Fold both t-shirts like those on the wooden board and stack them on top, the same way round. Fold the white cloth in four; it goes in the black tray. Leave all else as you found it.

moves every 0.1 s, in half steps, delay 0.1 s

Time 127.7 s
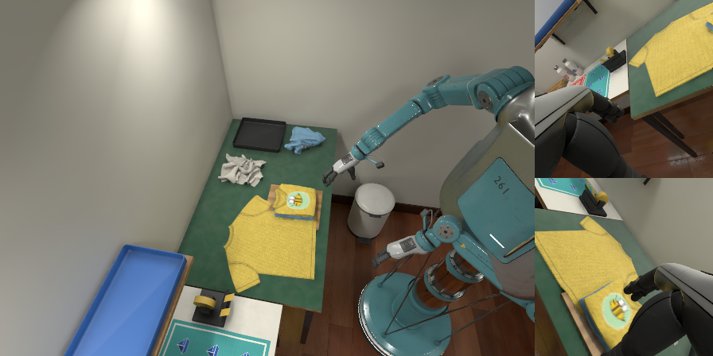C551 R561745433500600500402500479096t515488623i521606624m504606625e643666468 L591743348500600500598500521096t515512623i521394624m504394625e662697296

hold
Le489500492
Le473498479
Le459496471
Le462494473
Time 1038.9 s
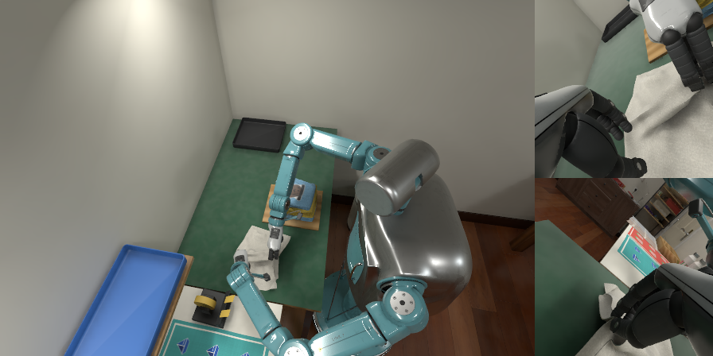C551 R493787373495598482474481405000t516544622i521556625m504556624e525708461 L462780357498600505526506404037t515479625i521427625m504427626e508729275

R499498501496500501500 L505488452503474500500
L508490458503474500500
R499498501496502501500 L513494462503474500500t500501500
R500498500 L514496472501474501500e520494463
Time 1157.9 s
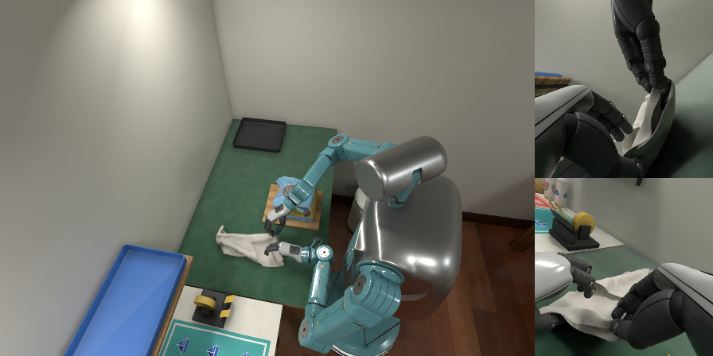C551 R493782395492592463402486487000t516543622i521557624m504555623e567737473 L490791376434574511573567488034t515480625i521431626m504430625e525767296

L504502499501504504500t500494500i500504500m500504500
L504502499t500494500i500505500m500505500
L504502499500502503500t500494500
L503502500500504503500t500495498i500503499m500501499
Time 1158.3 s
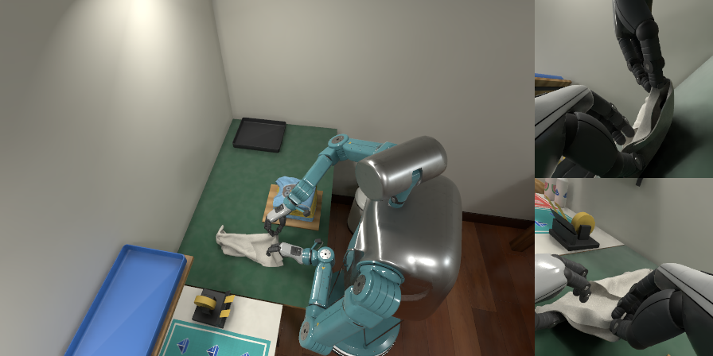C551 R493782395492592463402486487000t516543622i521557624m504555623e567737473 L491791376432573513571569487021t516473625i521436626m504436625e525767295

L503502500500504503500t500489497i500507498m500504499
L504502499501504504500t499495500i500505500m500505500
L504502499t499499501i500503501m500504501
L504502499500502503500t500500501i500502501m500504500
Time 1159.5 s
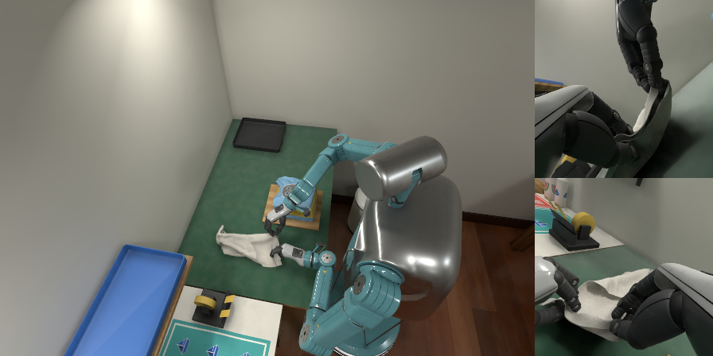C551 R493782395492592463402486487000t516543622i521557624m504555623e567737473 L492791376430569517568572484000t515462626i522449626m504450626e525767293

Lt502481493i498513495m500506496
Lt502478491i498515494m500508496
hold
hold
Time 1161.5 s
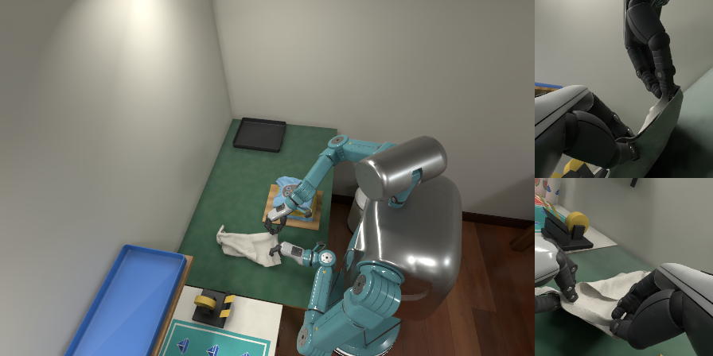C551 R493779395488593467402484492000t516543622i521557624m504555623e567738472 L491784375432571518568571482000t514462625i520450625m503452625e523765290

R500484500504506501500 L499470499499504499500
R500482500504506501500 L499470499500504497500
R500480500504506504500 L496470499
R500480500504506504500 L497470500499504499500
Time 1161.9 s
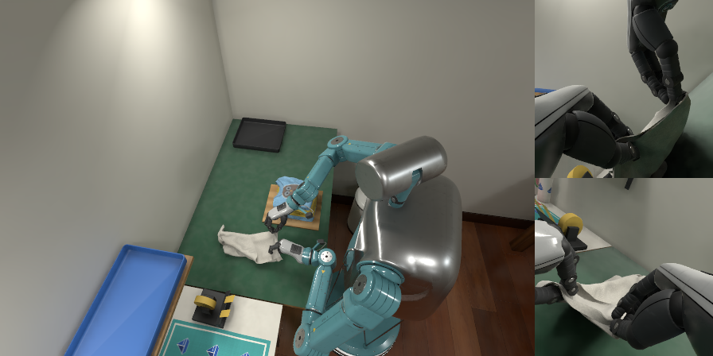C551 R493776395485594470402483495000t516543622i521557624m504555623e566738472 L491778374433572520569570479000t514462625i520450625m503452625e520763289

R501478499504508504500 L497470500499504499500
R501476499504508504500e489492497 L499470499500504497500
R501474499504506504500 L499470499500504497500
R500474500504506504500 L497470500499506499500
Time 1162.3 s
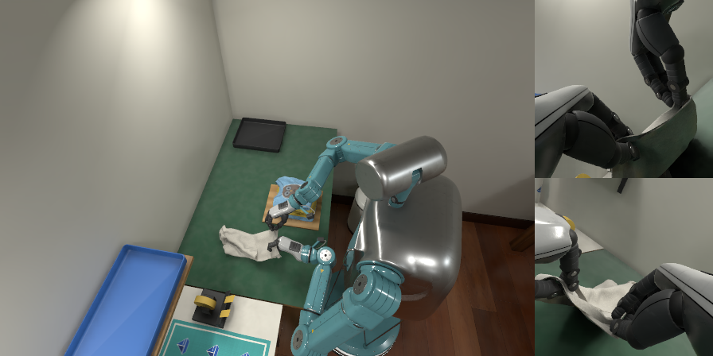C551 R493771395480594474402479500000t516543622i521557624m504555623e565737471 L490772374435573521569568477000t514462625i520450625m503452625e518761288

R500476500504506504500 L497472500e482488499
R500478500504504504500 L497476500500504500500
R500480500503504503500 L497480500
R500486500 L499486499500502497500
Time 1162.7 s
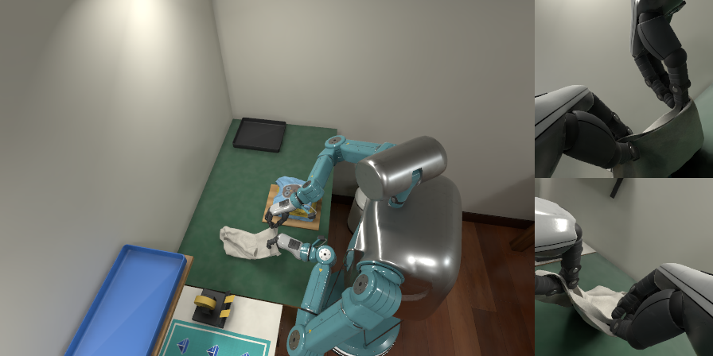C551 R493766396476595478403476503000t516543622i521557624m504555623e563736470 L490766374436574523569568474000t514462625i520450625m503452625e515759288

R500492500503502500500 L500492500
R500498500 L500498500500500500500
R500500500500500500500
hold
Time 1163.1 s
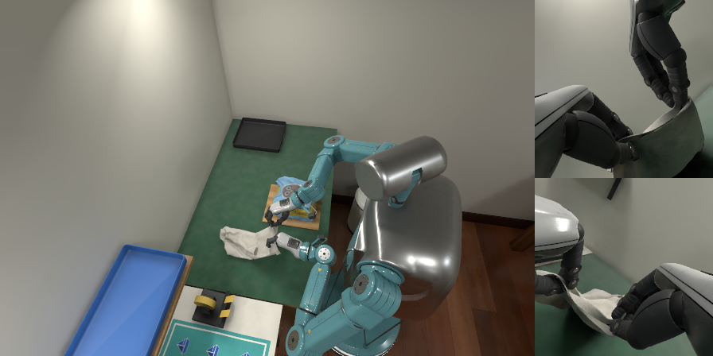C551 R493764395475595479403476504000t516543622i521557624m504555623e561735470 L489764374437574523569567474000t514462625i520450625m503452625e514759288

hold
L500500500
hold
R499494501 L497494500
R496484501501500501500 L494484500499502499500
R490472504 L490470501
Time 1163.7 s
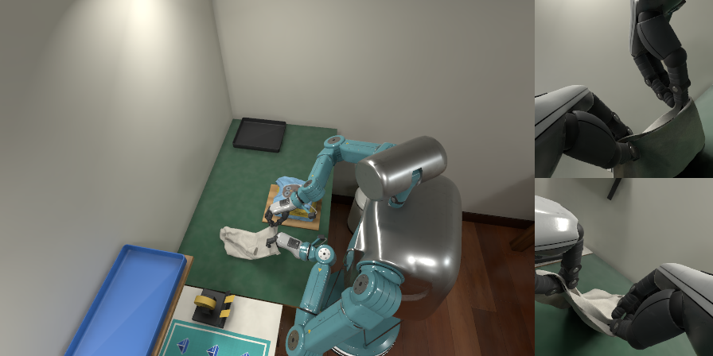C551 R493764396475595479403476504000t516543622i521557624m504555623e562735470 L489764374437574523569567474000t514462625i520450625m503452625e514759288

R486462506501502504500 L486460500499502496500
R483456506501504504500 L484454502499502496500
R483452506501504504500e480472500 L482452502499504496500
R483452506503502503500 L482454502499504496500e470476510
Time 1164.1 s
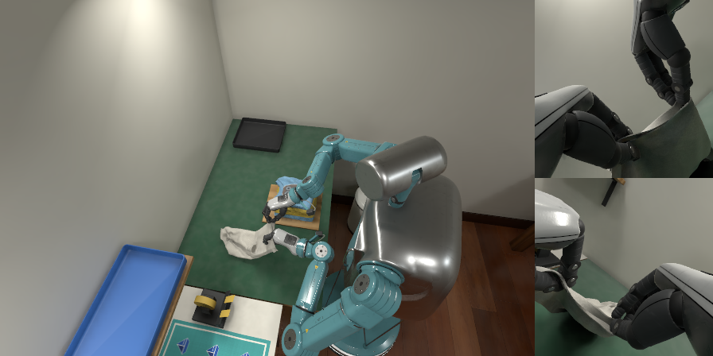C551 R490756396473594480404473505000t516543622i521557624m504555623e559732470 L487756374439576523570565472000t514462625i520450625m503452625e511756289

R483454506503502503500 L482452502
R482454507501502504500 L480452503500502497500
R480454509501502504500 L479454504499502496500
R480454509501504504500 L477454503499504496500
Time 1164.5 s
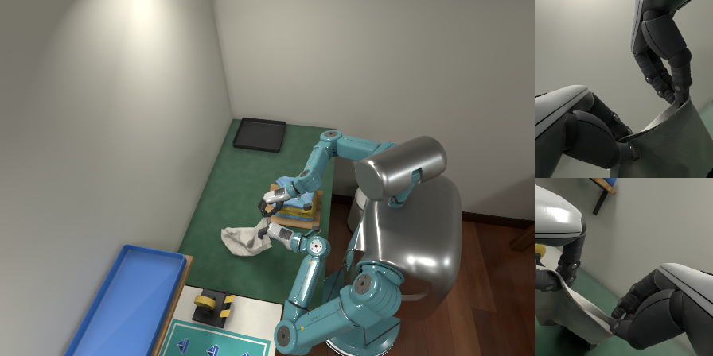C551 R486746398470594482405471506000t516543622i521557624m504555623e555726470 L483746375442578524572563470000t514462625i520450625m503452625e505752292

R480456509501504504500 L477454503
R479456507503504506500 L479454502500502500500e475472509
R477456509503504506500 L479456502500502500500
R477456509504504504500 L476456502500502500500
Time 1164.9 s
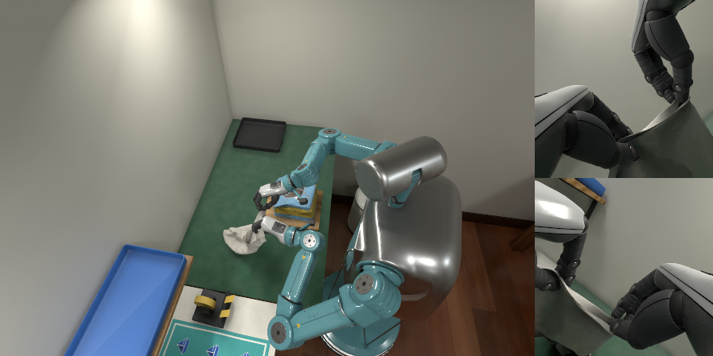C551 R482737399467593484406468508000t516543622i521557624m504555623e552722468 L478737376444579525572562468000t514462625i520450625m503451625e500747295

R476456510504504504500 L475456503500502500500
R476456510503504506500e489470497 L473456504500502500500
R476458510503504506500 L473456504500504500500
R476458510503504506500 L473456504
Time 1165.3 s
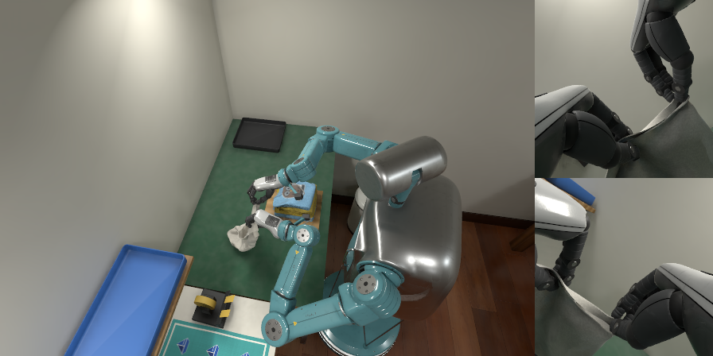C551 R477728400463592486407464510000t516543622i521557624m504555623e549716467 L474728377444579526572561467000t514462625i520450625m503451625e496742297

R476458510503504506500 L476456504500502500500
R477456511503504506500 L476456504500502500500
R479456510503504506500 L476456504
R477456509503504506500 L476456504501502501500e483468506
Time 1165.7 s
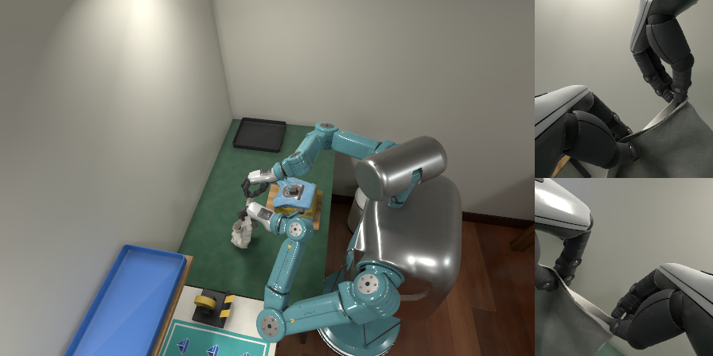C551 R472719401460591489409461511000t516543622i521557624m504555623e546711465 L469719379445579527571561465000t514462625i520450625m503451625e493737299

R477456511501504504500 L476454504
R477456511501504504500 L476454504500502503500
R479456510501504504500 L479454504500502503500
R480454511503506506500e493468493 L479454504501502501500
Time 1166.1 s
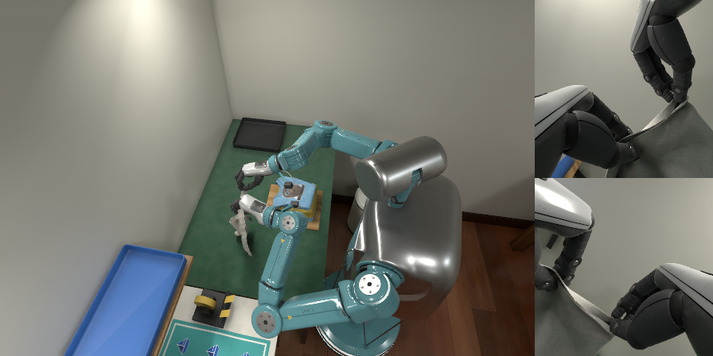C551 R467709403457590490410458513000t516543622i521557624m504555623e544706463 L464709380445578528570562464000t514462625i520450625m503451625e489730302

R480454511 L477454503501502501500
R480458511501504504500 L479456504501502501500
R480462511501504504500 L482460504503502503500
R484468510503504503500 L483466503
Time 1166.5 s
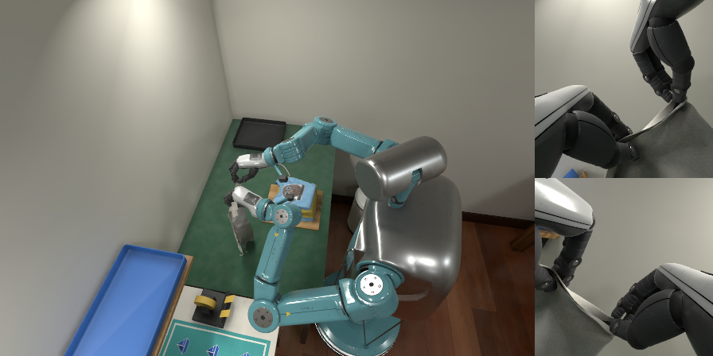C551 R463700404454588492412455515000t516543622i521556624m504555623e542700461 L460700382445578530569563463000t514462625i520450625m503451625e487725304

R489474509503504503500 L487476501
R493484507 L492484500
hold
L497498497
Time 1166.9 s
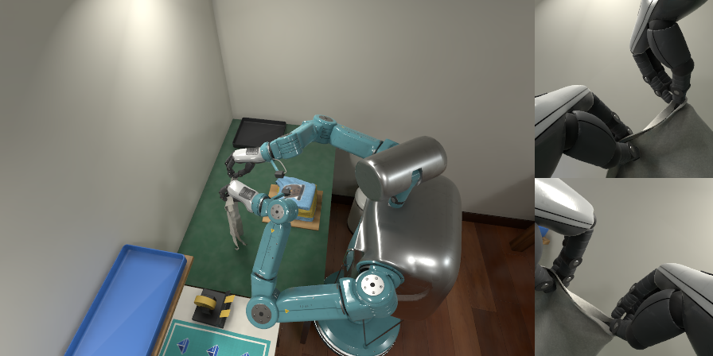C551 R461694405452588494413453516000t516543622i521556624m504555623e541697459 L457694383444577531568564463000t514462625i520450625m503451625e486722306

R499500504
hold
L497500497499500501500
hold
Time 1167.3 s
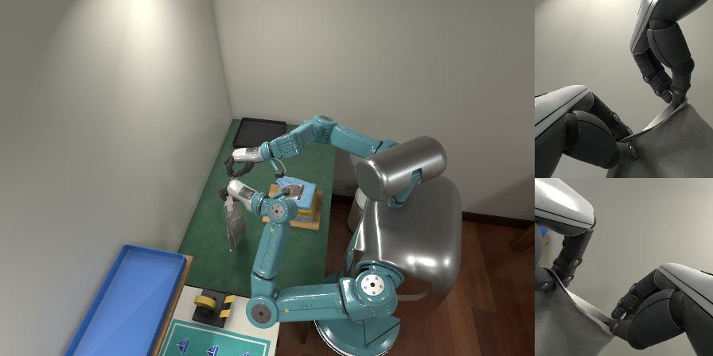C551 R461694405452588494413453516000t516543622i521556624m504555623e541696459 L457694383444577531568564464000t514462625i520450625m503451625e486721306

L499500496500500500500
hold
hold
hold
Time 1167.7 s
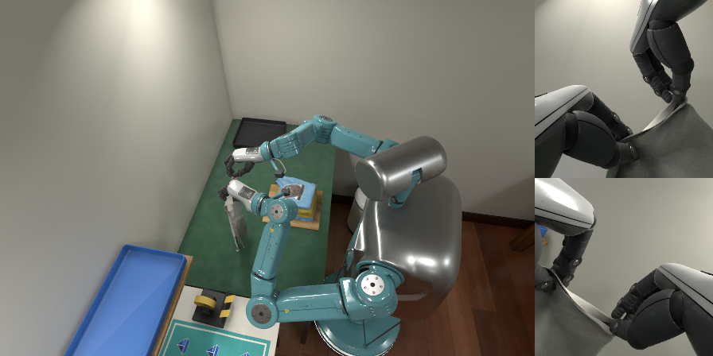C551 R461694405452588494413453516000t516543622i521556624m504555623e541696459 L457694383444577531567564463000t514462625i520450625m503451625e486721306

hold
hold
hold
hold
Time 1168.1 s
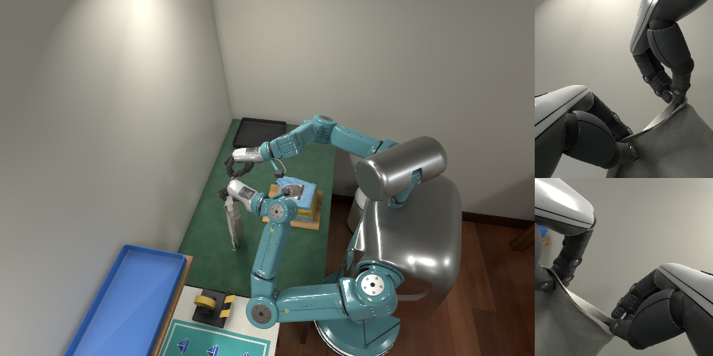C551 R461694405452587494413453516000t516543622i521556624m504555623e541696459 L457694383444577531567564463000t514462625i520450625m503451625e486721306

hold
hold
hold
hold
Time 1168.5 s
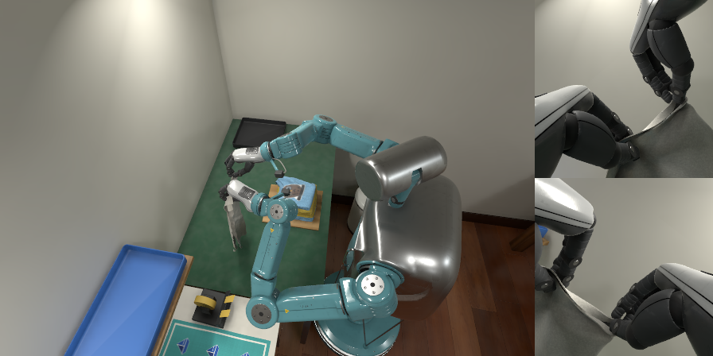C551 R461694405452587494413453516000t516543622i521556624m504555623e541696459 L457694382444577531567564463000t514462625i520450625m503451625e486721306

hold
hold
hold
hold
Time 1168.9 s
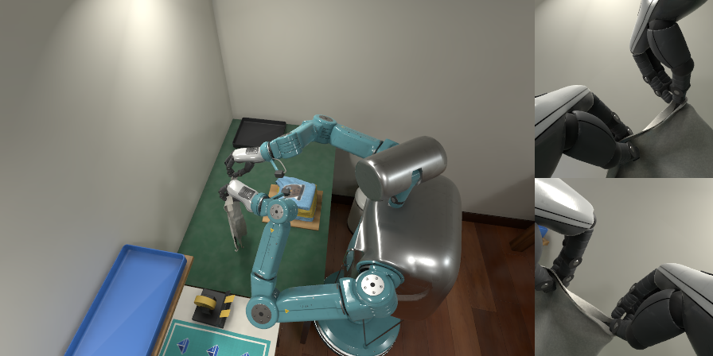C551 R461694405452587494413453516000t516543622i521556624m504555623e541696459 L457694382444577531567564463000t514462625i520450625m503451625e486721306

hold
hold
hold
hold
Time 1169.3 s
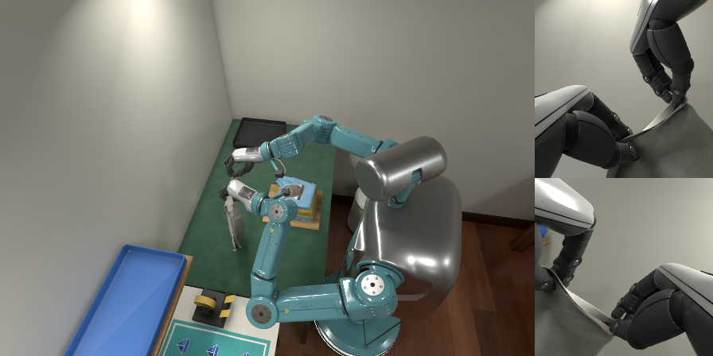C551 R461694405452587494413453516000t516543622i521556624m504555623e541696459 L457694382444577531567564463000t514462625i520450625m503451625e486721306

R497502506500498494500
R496500504499496487500
R496500504498494479500
R494500503497492475500
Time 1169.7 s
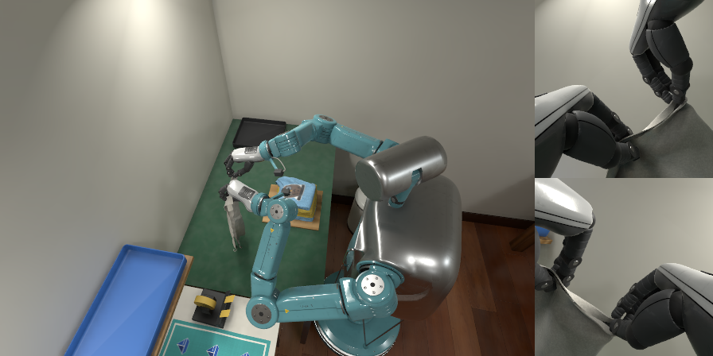C551 R461694405456589493411457515000t516543622i521556624m504555623e541696459 L457694383444577531567564463000t514462625i520450625m503451625e486721306

R493498504498492473500
R493498504497492472500
R493498501497490472500
R493500501497490472500
